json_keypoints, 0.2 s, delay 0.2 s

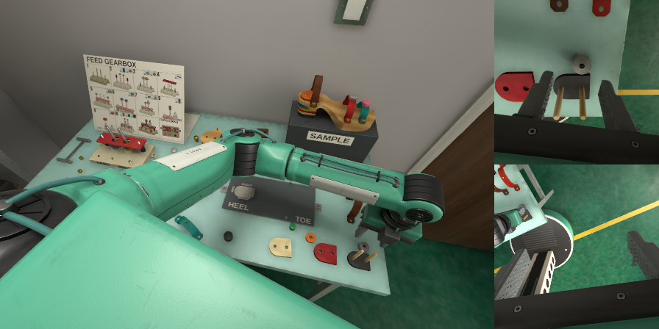R 495 -415 521, 0 0 -100, 0 -100 0, 110. L 457 -160 76, 0 0 -100, 6 -100 0, 52. Base. Head 27 52. Camera 122 31 659, 55 28 -79, 46 -89 0
{"right": {"points": [495.5, -415.5, 641.0, 495.2, -350.3, 521.1, 495.3, -480.3, 520.9]}, "left": {"points": [457.2, -160.5, 195.8, 459.0, -196.1, 75.7, 454.4, -124.3, 76.0]}, "base": [0.0, 0.0, 0.000], "head": [0.473, 0.907]}

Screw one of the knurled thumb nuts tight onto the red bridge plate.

{"right": {"points": [495.5, -414.6, 641.3, 495.2, -349.4, 521.4, 495.3, -479.4, 521.2]}, "left": {"points": [457.5, -169.3, 178.4, 461.2, -205.0, 58.3, 455.6, -133.3, 58.4]}, "base": [0.2, 0.2, 0.000], "head": [0.472, 0.907]}
